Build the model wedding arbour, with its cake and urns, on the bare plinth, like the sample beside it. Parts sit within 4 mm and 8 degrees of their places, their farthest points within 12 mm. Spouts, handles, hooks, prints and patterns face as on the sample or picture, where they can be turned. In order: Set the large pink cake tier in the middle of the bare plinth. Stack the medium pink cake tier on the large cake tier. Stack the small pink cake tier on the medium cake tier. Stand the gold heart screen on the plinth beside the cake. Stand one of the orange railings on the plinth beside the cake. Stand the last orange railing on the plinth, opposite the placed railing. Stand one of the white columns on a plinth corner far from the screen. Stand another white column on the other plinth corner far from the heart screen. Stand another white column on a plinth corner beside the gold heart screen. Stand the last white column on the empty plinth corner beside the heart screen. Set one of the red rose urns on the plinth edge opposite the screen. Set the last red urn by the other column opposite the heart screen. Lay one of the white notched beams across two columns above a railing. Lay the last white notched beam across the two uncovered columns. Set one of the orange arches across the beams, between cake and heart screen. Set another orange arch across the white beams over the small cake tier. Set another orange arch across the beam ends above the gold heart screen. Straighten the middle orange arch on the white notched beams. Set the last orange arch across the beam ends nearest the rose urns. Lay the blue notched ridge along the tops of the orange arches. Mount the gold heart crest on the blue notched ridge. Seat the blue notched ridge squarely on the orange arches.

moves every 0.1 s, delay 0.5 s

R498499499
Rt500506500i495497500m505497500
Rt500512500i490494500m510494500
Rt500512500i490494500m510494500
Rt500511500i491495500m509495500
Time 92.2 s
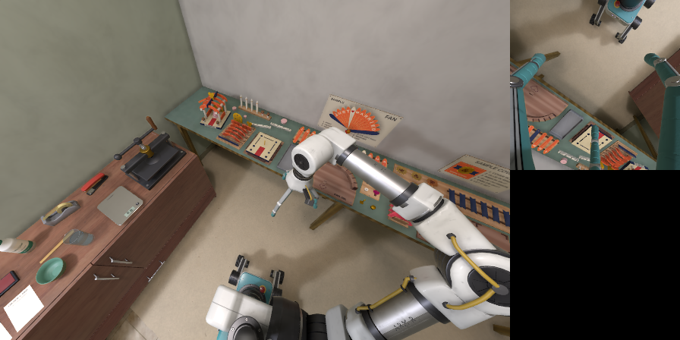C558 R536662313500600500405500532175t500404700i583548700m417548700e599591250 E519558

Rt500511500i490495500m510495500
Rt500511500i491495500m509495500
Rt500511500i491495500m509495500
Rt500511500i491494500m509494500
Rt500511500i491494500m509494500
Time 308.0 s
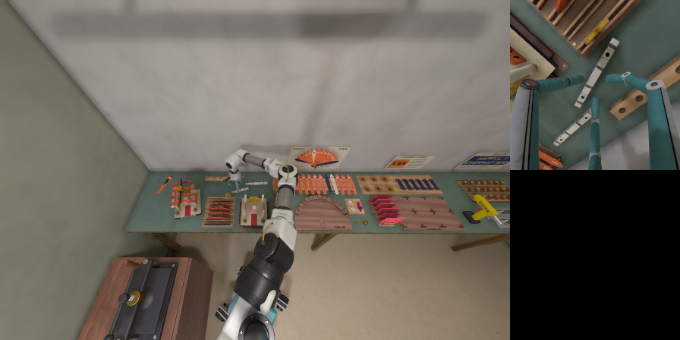C553 R466777411500600499471501596041t500473699i523513699m477514699e541679368 E441553

hold
hold
R501505499
R501511499501501500500t500501500i498499500m501499500
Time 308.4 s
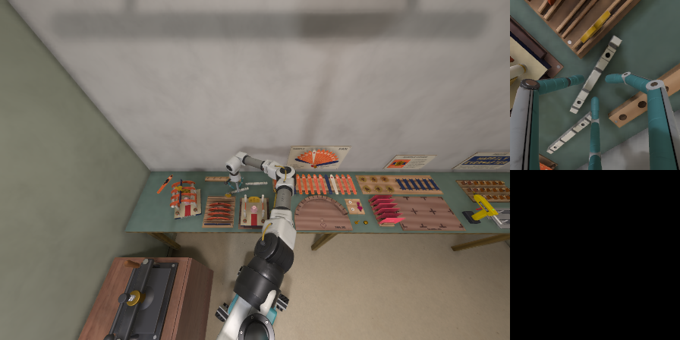C553 R466782412500600500470500595041t500473699i523513699m477514699e539682368 E441553

R501515499t500504500i496498500m503498500
R501513499
R501508499t500504500i496498500m503498500
Rt500503500i496498500m503498500
Rt500503500i496498500m503498500
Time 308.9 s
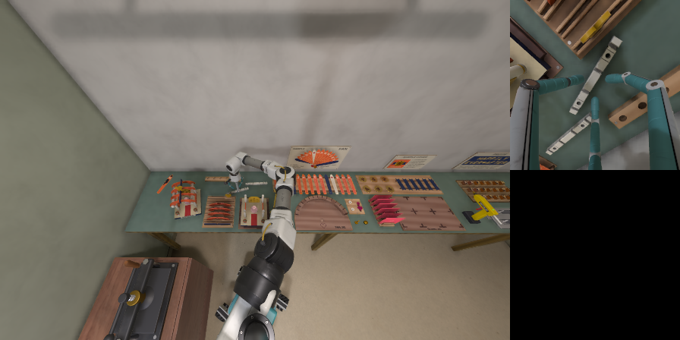C553 R466783412500600499470501595041t500473699i523513699m477514699e539682368 E441553

Rt500503500i496498500m503498500
Rt500503500i496498500m503498500
Rt500503500i496498500m503498500
Rt500503500i496498500m503498500
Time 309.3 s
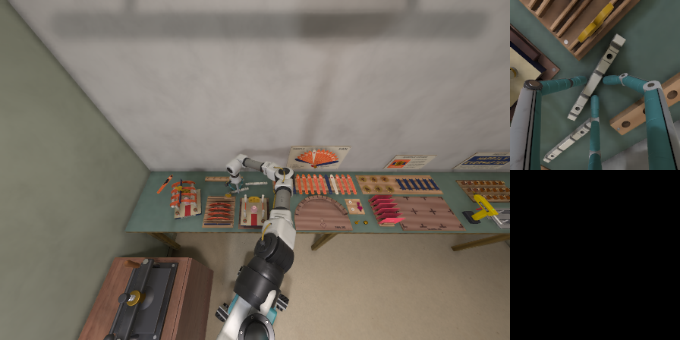C553 R466788412500600500470500596032t500478699i519511699m480511699e538684368 E441553

Rt500499500i501500500m503498500
Ri501500500m504498500
Rm504498500
Rm504498500
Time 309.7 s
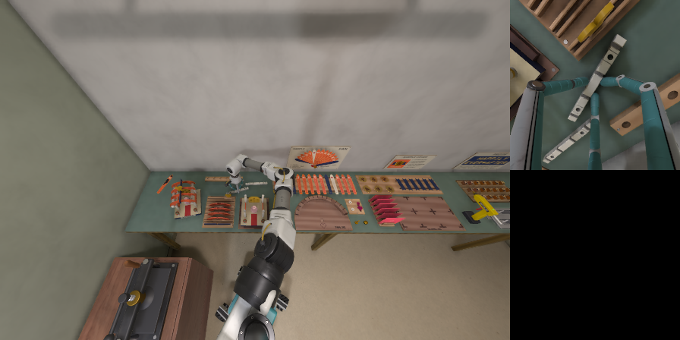C553 R466788412500600500470500596022t500482699i513508699m485509699e538684368 E441553

Ri499499500m501499500
Rt500507498i491494497m508495497
Rt500513496i483490493m515490493
Rt500517494i480488491m520488490
R500497499i486490494m514488493
R500490498500503500500t500518494i490489495m512488494
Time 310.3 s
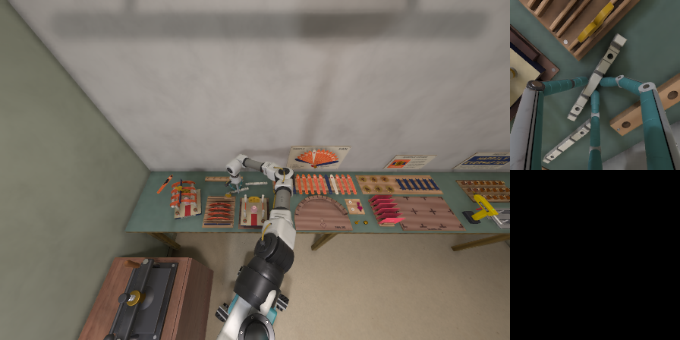C553 R466788412500600500470500596020t500480699i514508700m489507700e538684368 E441553

R500482498500507500500m511487494
R501470498500515501500t500517495i490488495m511486494
R502460498500522501500
R504455495500526500500
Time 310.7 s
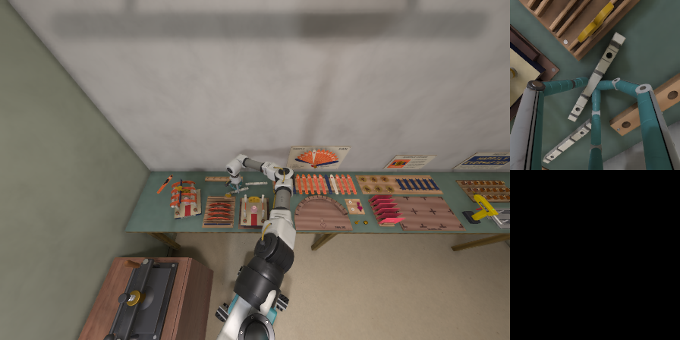C553 R466788412500600500470500596009t500482698i505506697m495506697e538684368 E441553

R508456493500527500500i491487495m510485494
R511458489500527500500
R516461486500527500500
R521464481499528500500i492487495m509485494
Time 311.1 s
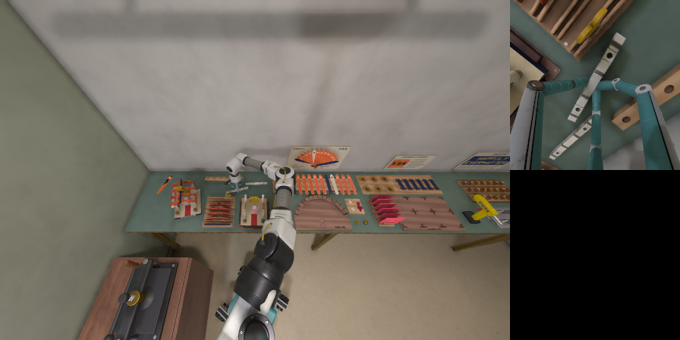C553 R466782412500600500481500598009t500482698i505505697m495506697e541681368 E441553

R527467477499530501500
R535471471499533501500
R541474465499536501500i493487495m508485494
R546479460499538500500
